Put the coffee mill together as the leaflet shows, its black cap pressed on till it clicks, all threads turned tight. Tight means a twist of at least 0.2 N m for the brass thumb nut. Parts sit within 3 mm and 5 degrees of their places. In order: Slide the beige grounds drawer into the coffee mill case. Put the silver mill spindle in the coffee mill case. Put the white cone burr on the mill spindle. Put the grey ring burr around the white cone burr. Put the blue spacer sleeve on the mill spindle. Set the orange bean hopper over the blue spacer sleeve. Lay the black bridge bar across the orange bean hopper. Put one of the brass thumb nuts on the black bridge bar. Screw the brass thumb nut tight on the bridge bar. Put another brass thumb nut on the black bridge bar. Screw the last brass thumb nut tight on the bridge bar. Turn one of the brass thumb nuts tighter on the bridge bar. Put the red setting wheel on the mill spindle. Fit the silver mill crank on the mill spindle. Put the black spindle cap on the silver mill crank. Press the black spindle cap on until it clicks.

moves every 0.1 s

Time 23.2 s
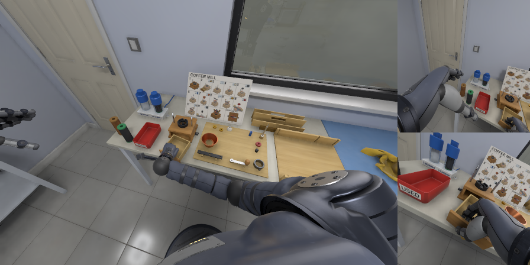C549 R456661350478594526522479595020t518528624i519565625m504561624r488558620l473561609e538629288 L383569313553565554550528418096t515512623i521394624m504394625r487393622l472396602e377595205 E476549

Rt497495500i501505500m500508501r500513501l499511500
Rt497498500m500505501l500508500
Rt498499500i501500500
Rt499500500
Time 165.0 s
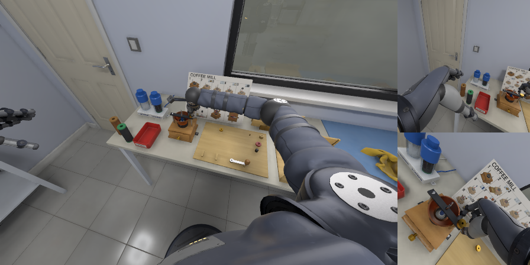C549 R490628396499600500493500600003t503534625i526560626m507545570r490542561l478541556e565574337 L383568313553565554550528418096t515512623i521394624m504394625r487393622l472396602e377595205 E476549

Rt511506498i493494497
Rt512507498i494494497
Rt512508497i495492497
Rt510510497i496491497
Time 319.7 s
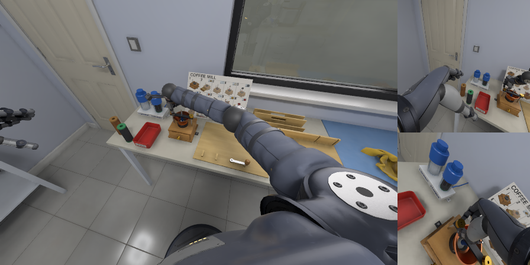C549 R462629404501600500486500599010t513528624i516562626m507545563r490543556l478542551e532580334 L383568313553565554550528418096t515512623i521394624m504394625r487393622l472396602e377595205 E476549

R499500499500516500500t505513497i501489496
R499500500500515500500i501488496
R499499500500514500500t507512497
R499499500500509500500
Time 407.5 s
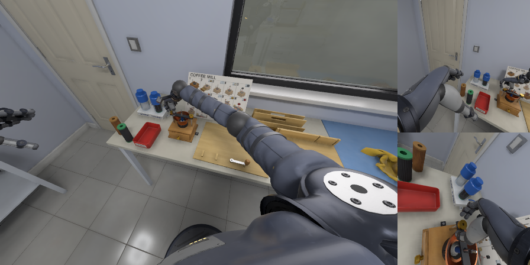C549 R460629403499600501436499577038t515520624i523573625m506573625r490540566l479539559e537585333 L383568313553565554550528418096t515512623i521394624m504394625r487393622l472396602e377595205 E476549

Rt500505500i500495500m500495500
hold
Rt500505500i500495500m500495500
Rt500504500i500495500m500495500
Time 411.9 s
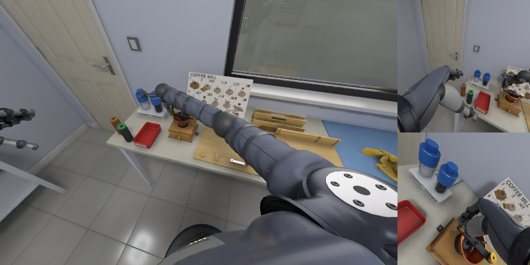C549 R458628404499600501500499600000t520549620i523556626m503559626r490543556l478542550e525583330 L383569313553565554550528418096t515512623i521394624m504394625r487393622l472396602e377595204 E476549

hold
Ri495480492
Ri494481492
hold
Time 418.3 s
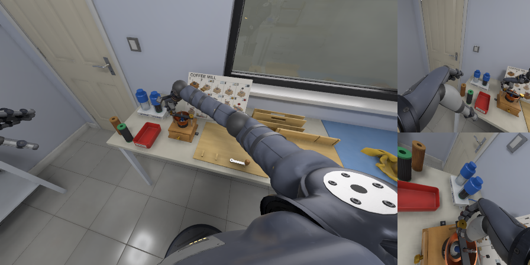C549 R460629404500600500436500577019t515528625i524560627m506564626r490541566l478539560e537585333 L383568313553565554550528418096t515512623i521394624m504394625r487393622l472396602e377595205 E476549

Rt501508498i499495498m500497499
Rt502522492i498490495m500491495r500500498l501500498
Rt504535486i497485492m499486492r500500497
R501499500t504537484i497483492m499484492l501500497 L501499500
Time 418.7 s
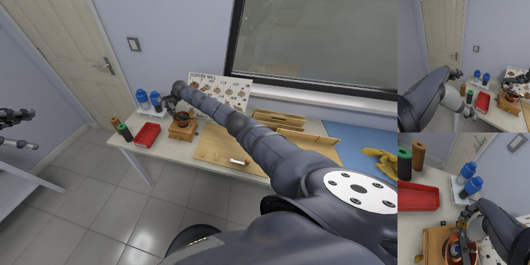C549 R460629403500600500436500577015t515530624i524557625m506562625r490540564l479539558e537585333 L383568313553565554550528418096t515512623i521394624m504394625r487393622l472396602e377595204 E476549

Rr500500497
Rr500500497l501500498
Rm500483492l500500498
R501499501r500500497l500500498
hold
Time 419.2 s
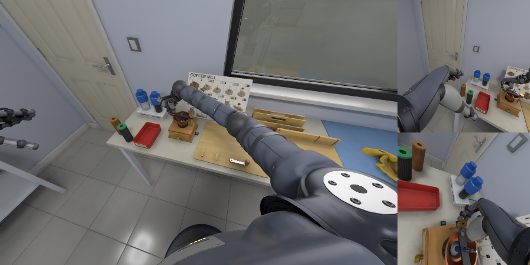C549 R460629403500600500436500577014t515530624i526557625m508562625r490540560l479540555e537585333 L383568313553565554550528418096t515512623i521394624m504394625r487393622l472396602e377595205 E476549

Rt504535484m498483492r500501497l500501498
hold
R500499500500501500500
R500499501500507500500t505535484r499501498l500501498
R500499501500514500500
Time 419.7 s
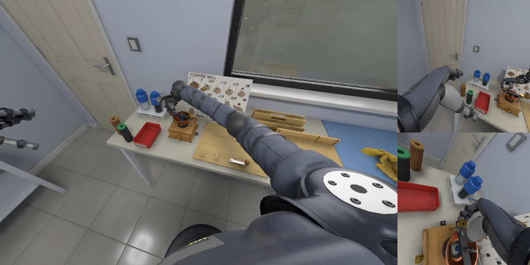C549 R460629403500600500438500578014t515530624i525557625m506563625r490541558l479541553e537585333 L383568313553565554550528418096t515512623i521394624m504394625r487393622l472396602e377595205 E476549

R500499501500518500500
R500499501500519500500r500502499
R500499501500519500500e492497500
R500499501500519500500t510535484i495486494m499481491
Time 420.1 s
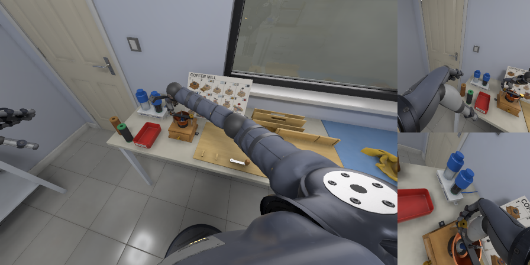C549 R460629403500600500463500593014t510531624i525555624m507564625r490543556l478541551e534585333 L383568313553565554550528418096t515512623i521394624m504394625r487393622l472396602e377595205 E476549

R500499502500520500500
R499499502500520500500t513535484
R500499502500519500500
R500499502500518500500t518535484m497479490
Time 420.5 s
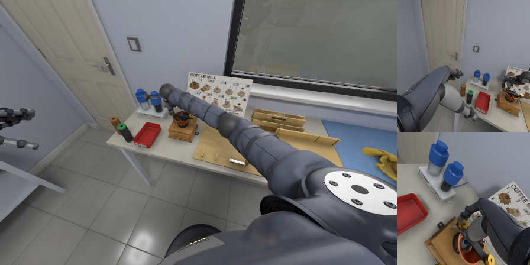C549 R460629404499600500490500599013t505531623i523554624m508564625r490543556l478541551e528585332 L383568313553565554550528418096t515512623i521394624m504394625r487393622l472396602e377595205 E476549

R501499502500512499500t521535484
hold
Rt511533484i498492496m501478489
R504499498500501500500t495518491i498487494m502483492
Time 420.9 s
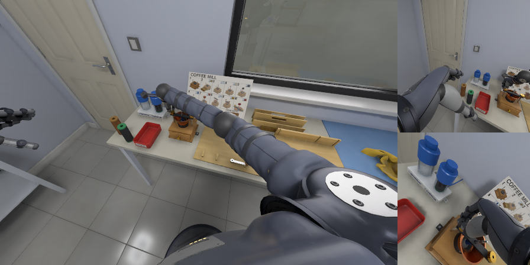C549 R460629404500600500500500600000t525549618i522554624m505558624r490543556l478541551e526583330 L383569313553565554550528418096t515512623i521394624m504394625r487393622l472396602e377595204 E476549

Rm500486493
Rt494517492i498483493
Rt494517491i496482493m497484493
R501499495 L501499497
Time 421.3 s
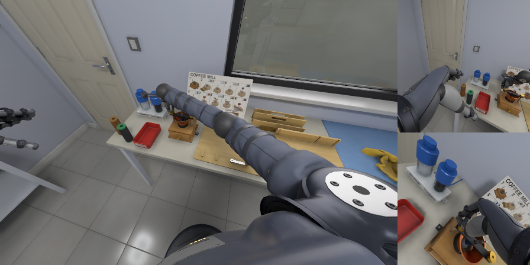C549 R460629404500600501500499600000t525549618i529555625m506558624r490543556l478541551e526583330 L383569313553565554550528418096t515512623i521394624m504394625r487393622l472396602e377595204 E476549

Rt495518490m499483492
R502499495t495518490i495479491
hold
Rt495519490i497479491
Ri497479491
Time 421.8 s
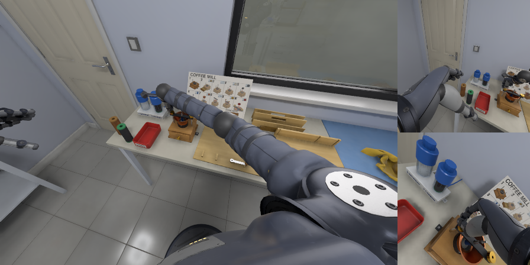C549 R460629404500600501501499600000t526549619i522555626m510558625r490543556l478541551e525583330 L383569313553565554550528418096t515512623i521394624m504394625r487393622l472396602e377595204 E476549

R501498498500500500500m495483491
Rt494520489i495478490m495482491
Ri494477490
Rt495520489
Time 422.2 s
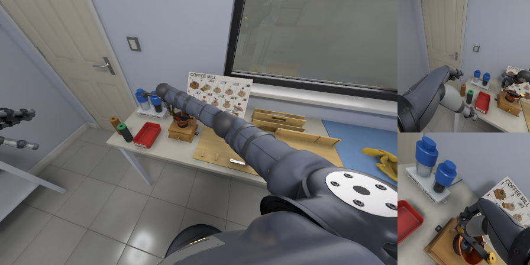C549 R459629405499600501501499600000t524550619i525556627m502554624r490543556l478541551e525583330 L383569313553565554550528418096t515512623i521394624m504394625r487393622l472396602e377595204 E476549

hold
hold
Ri493478490
Rt497516490i494481492m504487494
Rt493500497i497495497m504498497r500498504l501499502
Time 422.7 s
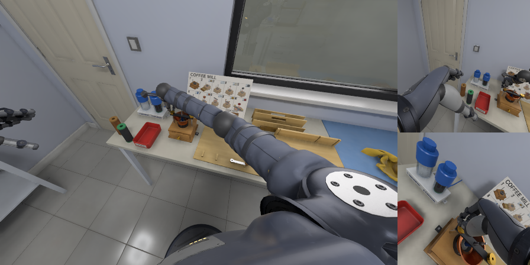C549 R459629405499600501500499600000t524549619i522556627m503554624r490543556l478541551e525583330 L383569313553565554550528418096t515512623i521394624m504394625r487393622l472396602e377595204 E476549

Rt492478503i500512500m504513501r500496505l501498505
Rt491468504i503519501m503519501r500498509l501497506
Rt490465505i501516501m501519501r500499506l500499506
Rt489467504i500510500m501510501r500500504
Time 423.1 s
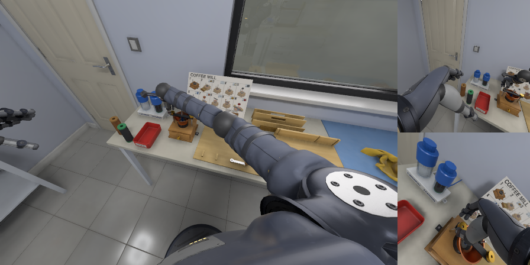C549 R460628405500600501501499600037t516521623i524573627m506573625r490540564l479539558e525583331 L383568313553565554550528418096t515512623i521394624m504394625r487393622l472396602e377595205 E476549

Rt492480501i500503499r500500502l500500502
Rt499499501i500501499m500499500
Rt502508501m500499500
hold
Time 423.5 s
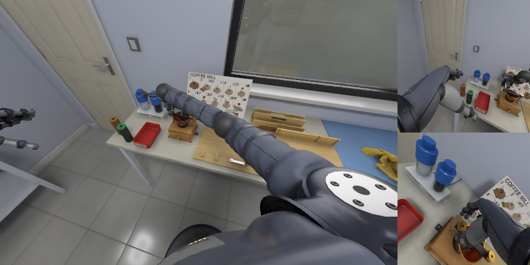C549 R460629405500600501501499600043t513515624i524574626m506573625r490540566l478539559e525583331 L383568313553565554550528418096t515512623i521394624m504394625r487393622l472396602e377595204 E476549

Rt502506500
Rt501503500i500499499
Rt501502500
hold
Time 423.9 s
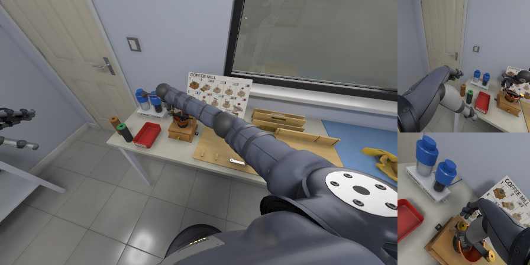C549 R459629405500600501501499600039t515520624i524573625m506573625r490540566l478539559e525583331 L383568313553565554550528418096t515512623i521394624m504394625r487393622l472396602e377595204 E476549

hold
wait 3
Rt500499500i499502500m500499500
Rt500493502i498510502m499490495
Rt500481502i496521502m499478479
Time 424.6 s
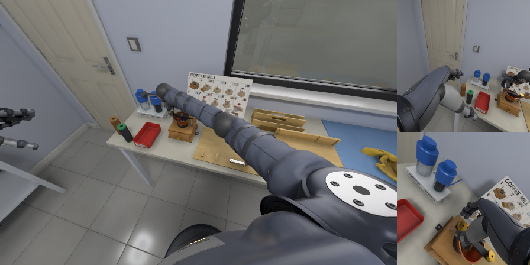C549 R459629405500600501501499600040t515518625i523576626m506571625r490540566l478539559e525583331 L383568313553565554550528418096t515512623i521394624m504394625r487393622l472396602e377595204 E476549

Rt500473500i493527499m500472460
Rt500475497i494522496m501481456
Ri495512496m501492471
Rm501499490
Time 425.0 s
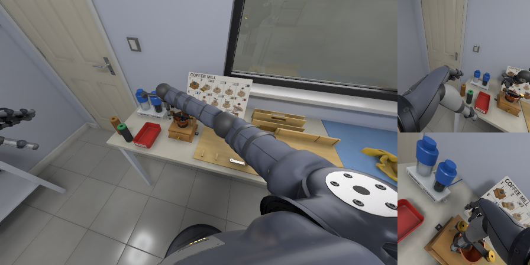C549 R459629405500600501501499600069t515490624i516604624m506543578r490540566l478539559e525583331 L383568313553565554550528418096t515512623i521394624m504394625r487393622l472396602e377595205 E476549

Rm500500496
Rm500500498
R500500499500499500500t501504501i500490502
R501501498499492500500t500512501i500482502
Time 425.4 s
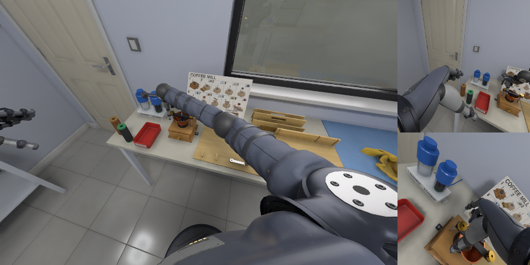C549 R459629404500600501498499600067t515490624i515600625m506543574r490540566l478539559e525583331 L383568313553565554550528418096t515512623i521394624m504394625r487393622l472396602e377595205 E476549

R502501497499485500500t500513501i500483501
R503501497500482500500t500513500i500488500
R502500498500482500500t500512500i500488500
R502500500500482500500t500513500i500487500
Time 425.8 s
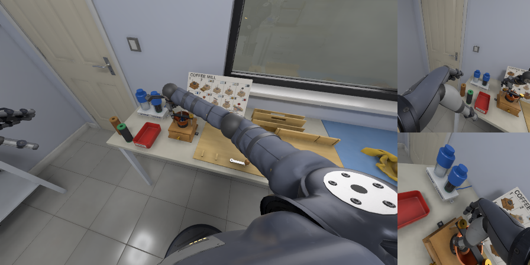C549 R460629403500600500472500596041t515506624i515582625m506543574r490540566l478539559e531586332 L383568313553565554550528418096t515512623i521394624m504394625r487393622l472396602e376595204 E476549

R501499501500482500500t500513500i500489500
R501500500500481500500t500512500i500495500
R502500500500481501500t500502500i500497500
R502500500500482501500t501507499i501490498m500500498r500500498l500501498
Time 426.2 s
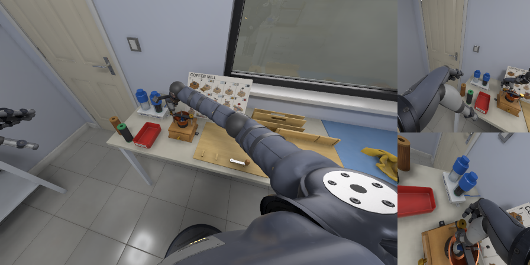C549 R461629404500600500446500584026t515517624i515574625m506543574r490540566l478539559e536586333 L383568313553565554550528418096t515512623i521394624m504394625r487393622l472396602e377595205 E476549

R501500501500484500500t500502500i500499500m500501500r500500501l500501500
R500500501500490500500t500508499i500493499m500500499r500500499l501500500
R500499500500496500500t499500501i499505501m500500501r500500501 L499500500
hold
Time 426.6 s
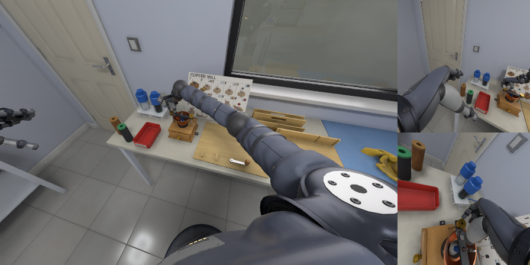C549 R461629404500600500436500577020t515522624i515570625m506543574r490540565l479539559e537585333 L383568313553565554550528418096t515512623i521394624m504394625r487393622l472396602e377595205 E476549

hold
Rt500504500i500496500
Rt500507500i500495500
Ri500495500
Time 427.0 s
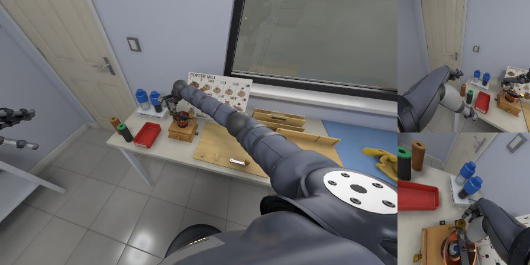C549 R461629404500600500436500577016t515525625i515569625m506543574r490540566l479539559e537585333 L383568313553565554550528418096t515512623i521394624m504394625r487393622l472396602e377595205 E476549

Rt500506500i500495500
Rt500505500i500495500
Rt500505500i500495500
Rt500500499i500495500
Rt501506498i501495498
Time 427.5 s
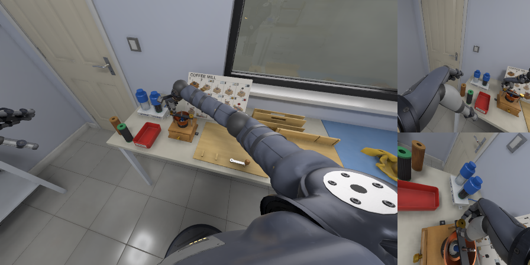C549 R461629404500600500436500577011t515528625i515565626m506543574r490540566l479539559e537585333 L383568313553565554550528418096t515512623i521394624m504394625r487393622l472396602e377595205 E476549

Rt501515496i502487496m500500498r500500498l500501498
Rt502524492i503480492m500500497r500500497l500500497
Rt502525491i503479492
R500500500m500500497r500500497l501500498
Rt502523492m500500497r500500497l501501498
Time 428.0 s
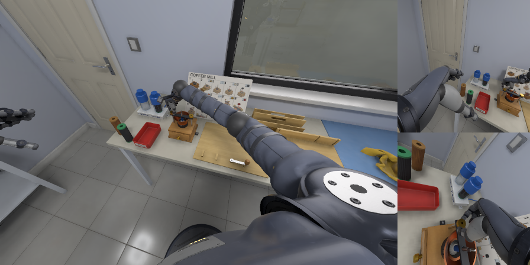C549 R461629404500600500436500577008t515530624i515563625m506544571r490540562l479539556e537585333 L383568313553565554550528418096t515512623i521394624m504394625r487393622l472396602e377595205 E476549

Rm500500497l501501498
Rm500500497r500500497l500500498
Rm500500497l500500498
hold
R500500500500501500500m500500497r500501498l500501498
